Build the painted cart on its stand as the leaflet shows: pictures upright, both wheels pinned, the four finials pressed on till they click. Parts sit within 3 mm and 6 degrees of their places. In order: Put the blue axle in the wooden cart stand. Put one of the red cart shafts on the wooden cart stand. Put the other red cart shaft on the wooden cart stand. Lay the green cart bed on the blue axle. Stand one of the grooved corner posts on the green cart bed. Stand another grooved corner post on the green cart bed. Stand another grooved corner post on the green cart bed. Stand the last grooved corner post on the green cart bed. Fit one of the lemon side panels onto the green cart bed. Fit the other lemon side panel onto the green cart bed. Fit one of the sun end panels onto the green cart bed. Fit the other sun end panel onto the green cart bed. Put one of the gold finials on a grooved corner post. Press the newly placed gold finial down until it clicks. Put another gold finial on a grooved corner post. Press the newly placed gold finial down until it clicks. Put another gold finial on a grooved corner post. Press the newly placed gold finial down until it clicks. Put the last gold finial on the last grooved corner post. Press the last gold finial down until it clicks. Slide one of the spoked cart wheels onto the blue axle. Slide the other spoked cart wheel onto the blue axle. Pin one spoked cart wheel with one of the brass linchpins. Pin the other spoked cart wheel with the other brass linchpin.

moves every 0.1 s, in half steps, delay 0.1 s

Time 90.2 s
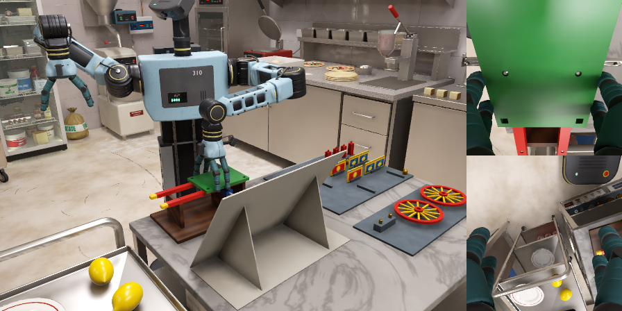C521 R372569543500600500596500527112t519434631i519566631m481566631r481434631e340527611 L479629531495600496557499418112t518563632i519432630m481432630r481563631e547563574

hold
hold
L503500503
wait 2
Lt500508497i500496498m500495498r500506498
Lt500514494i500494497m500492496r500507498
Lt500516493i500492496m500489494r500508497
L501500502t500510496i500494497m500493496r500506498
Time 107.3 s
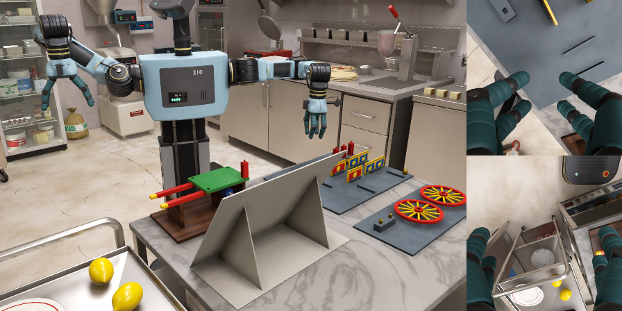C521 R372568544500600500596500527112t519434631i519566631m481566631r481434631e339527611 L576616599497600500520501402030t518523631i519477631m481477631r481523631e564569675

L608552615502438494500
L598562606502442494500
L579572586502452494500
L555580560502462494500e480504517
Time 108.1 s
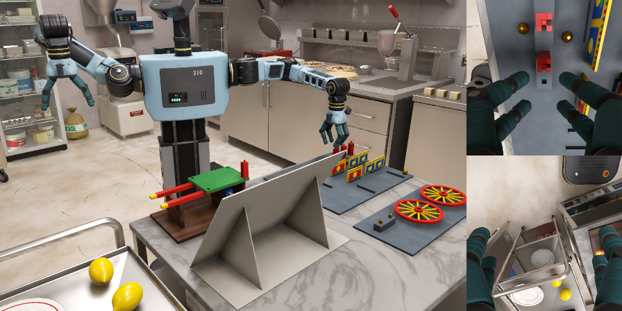C521 R372568544500600500596500527112t519434631i519566631m481566631r481434631e340527611 L598634622500600500561500421030t518523631i519477631m481477631r481523631e555571684

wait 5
L498500499
hold
hold
L499520498
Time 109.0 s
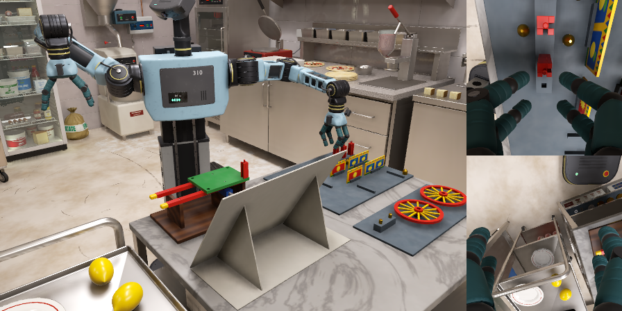C521 R372568544500600500596500527112t519434631i519566631m481566631r481434631e340527611 L598635622500600500562500421030t518523631i519477631m481477631r481523631e555571684

L499542498
L500564500
L500570500
L499560502e507510492
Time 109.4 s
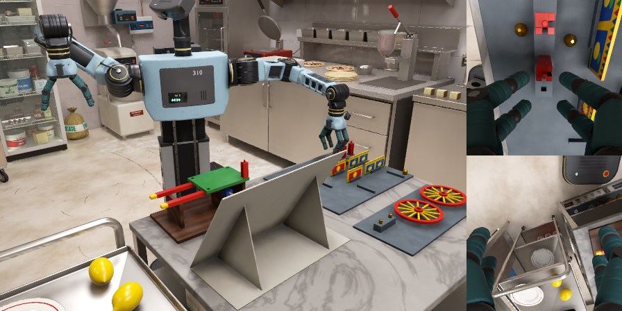C521 R372568544500600500596500527112t519434631i519566631m481566631r481434631e340527611 L598641621500600500562500421030t518523631i519477631m481477631r481523631e557571683

L500544500
L500526500
hold
hold
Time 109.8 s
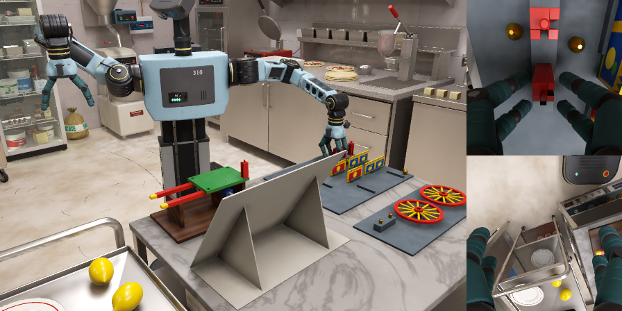C521 R372568544500600500596500527112t519434631i519566631m481566631r481434631e340527611 L598648621500600500562500421030t518523631i519477631m481477631r481523631e557572682

hold
hold
Lt500489500i500512500m500512500r500489500
hold
Lt500489500i500511500m500511500r500489500
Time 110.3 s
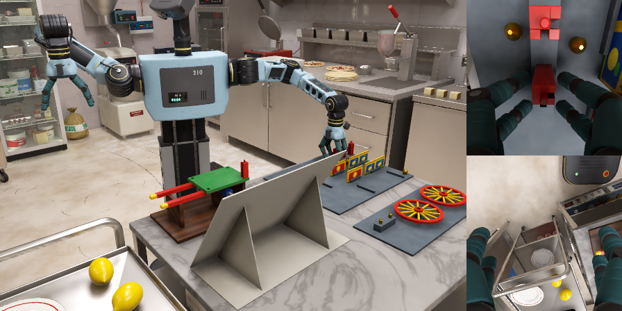C521 R372568544500600500596500527112t519434631i519566631m481566631r481434631e340527611 L598649621500600500562500421016t518516631i519483631m481484631r481517631e557572682

Lt500497499i500506498m500506498r500494498
Lt500492496i500514493m500511494r500488494
Lt500487493i500523488m500518490r500482490
Lt500486493i500523488m500517491r500483491
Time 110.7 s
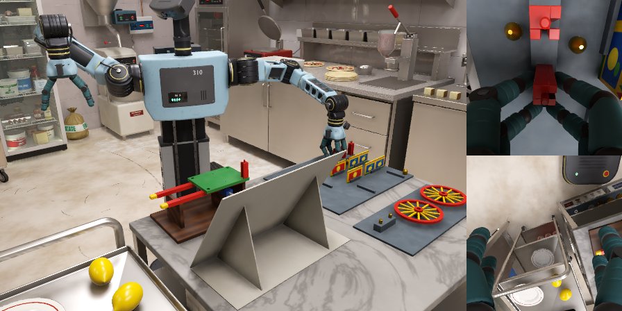C521 R372568544500600500596500527112t519434631i519566631m481566631r481434631e340527611 L598649621500600500562500421012t518514630i519486631m481494627r481506627e557572682

Lt500484494i500524489m500515493r500485493
Lt500485494m500514493r500486493
hold
Li500524488
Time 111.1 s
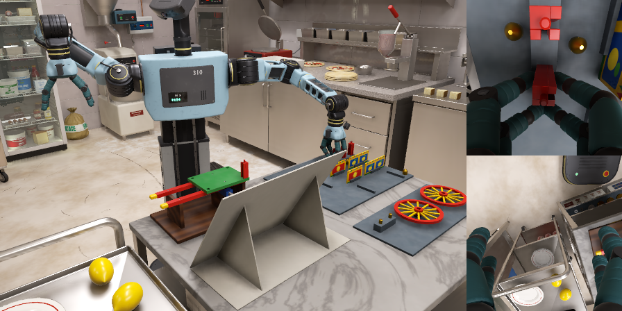C521 R372568544500600500596500527112t519434631i519566631m481566631r481434631e340527611 L598649621500600500562500421012t518514630i519486631m481495628r481506628e557572682

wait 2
L498470499
L493438496502500501500
L474412476504500501500e499490504
L447402453507500504500e514492487
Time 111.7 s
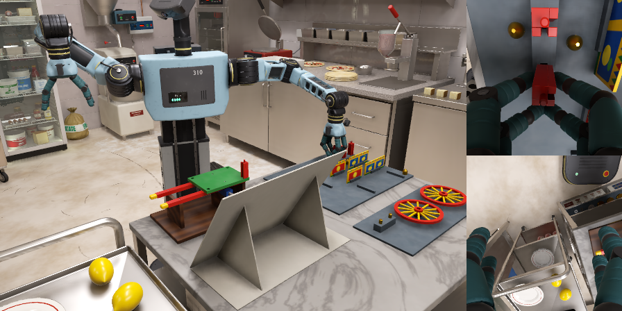C521 R372568544500600500596500527112t519434631i519566631m481566631r481434631e340527611 L597642621500600500562500421012t518514630i519486631m481495628r481506628e557571683

L418408424509500505500e529496473
L395420404510500507500e547492453
L382432392510500507500e562488433
L373442387510500507500e571484417
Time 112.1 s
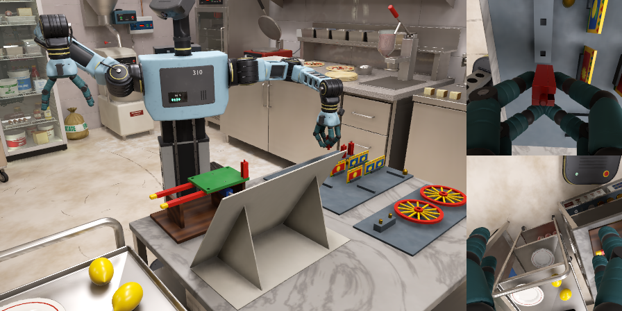C521 R372568544500600500596500527112t519434631i519566631m481566631r481434631e340527611 L583629608498600505562505422012t518514630i519486631m481495628r481506628e562570678

L369446386508502507500e573484394
L365450385507500506500e573478380
L362452388505500506500
L359454391
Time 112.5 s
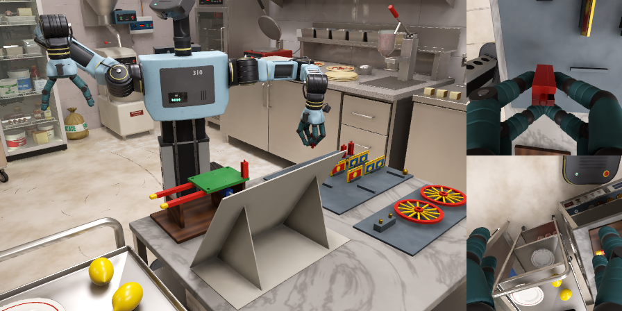C521 R372568543500600500596500527112t519434631i519566631m481566631r481434631e340527611 L563621590496599509562510422012t518514630i519486631m481495628r481506628e573567660

L355456397
L350458401
L344462408e513456329
L340466415496500501500e495450327
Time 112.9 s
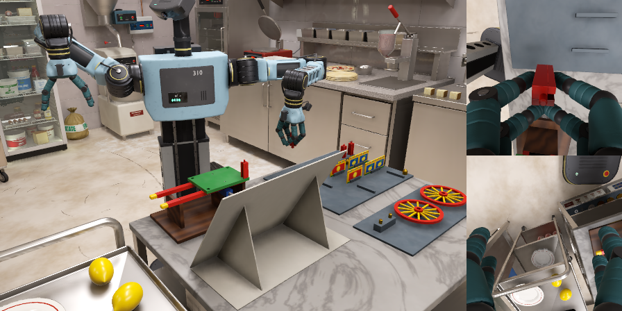C521 R372568543500600500596500527112t519434631i519566631m481566631r481434631e340527611 L541614574495599510561511422012t518514630i519486631m481495628r481506628e579561635

L335472422494500500500
L331476429492500498500
L329484435490500497500
L328492439490500497500
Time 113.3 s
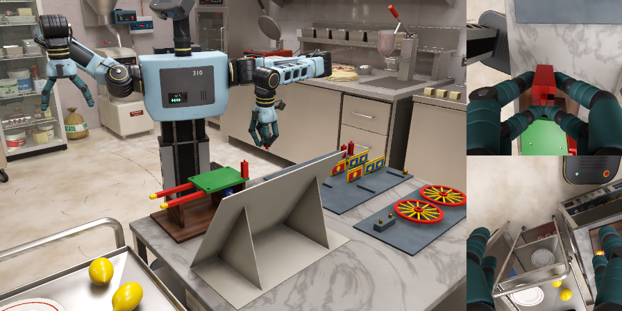C521 R372568543500600500596500527112t519434631i519566631m481566631r481434631e340527611 L516610561498600507561507421012t518513630i519486631m481495628r481506628e574553608

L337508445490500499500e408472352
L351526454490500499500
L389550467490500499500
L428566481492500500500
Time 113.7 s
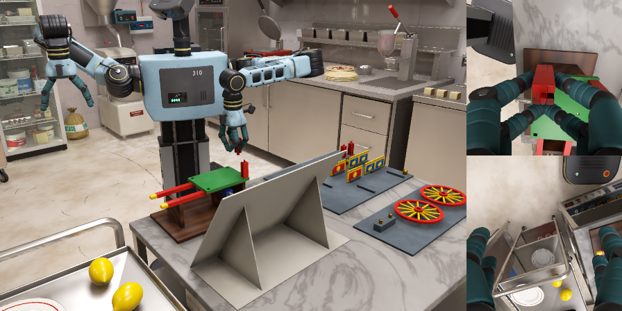C521 R372569543500600500596500527112t519434631i519566631m481566631r481434631e340527611 L493613553500600503561502421012t518513630i519486631m481495628r481506628e560550586

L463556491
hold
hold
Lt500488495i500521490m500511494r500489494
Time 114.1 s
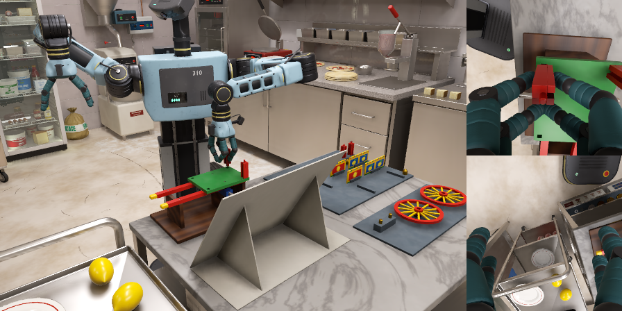C521 R372569543500600500596500527112t519434631i519566631m481566631r481434631e340527611 L488620552500600501562501421012t518513630i519486631m481495628r481506628e557553582

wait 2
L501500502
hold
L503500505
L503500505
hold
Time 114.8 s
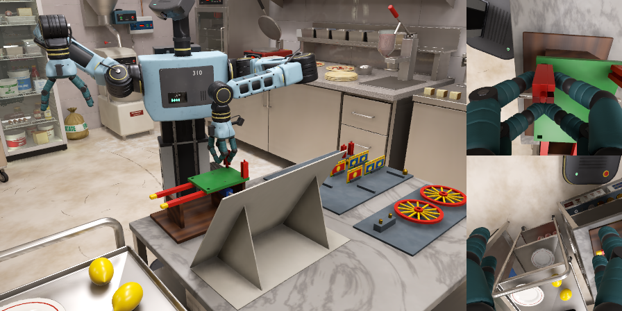C521 R372569543500600500596500527112t519434631i519566631m481566631r481434631e340527611 L488620552500600501562501421012t518514630i519486631m481495628r481506628e557553582

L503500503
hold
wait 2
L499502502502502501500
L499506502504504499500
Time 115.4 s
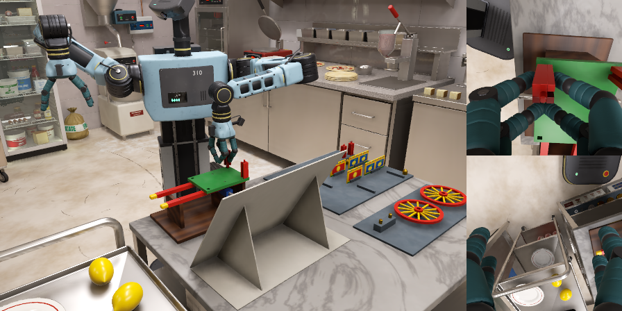C521 R372569543500600500596500527112t519434631i519566631m481566631r481434631e340527611 L488621552500600501561501421012t518514630i519486631m481495628r481506628e557553583

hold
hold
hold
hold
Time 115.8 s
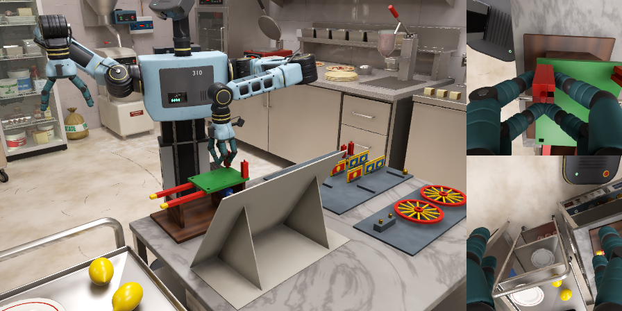C521 R372569543500600500596500527112t519434631i519566631m481566631r481434631e340527611 L488621552500600503560502420012t518514630i519486631m481495628r481506628e556553582

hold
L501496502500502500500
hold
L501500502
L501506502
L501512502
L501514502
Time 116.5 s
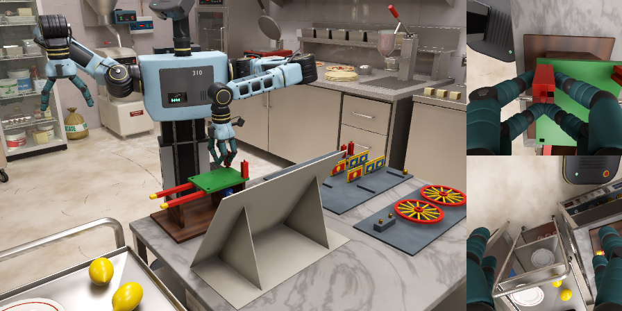C521 R372569543500600500596500527112t519434631i519566631m481566631r481434631e340527611 L488622552500600503559502420012t518514630i519486631m481495628r481506628e556554582

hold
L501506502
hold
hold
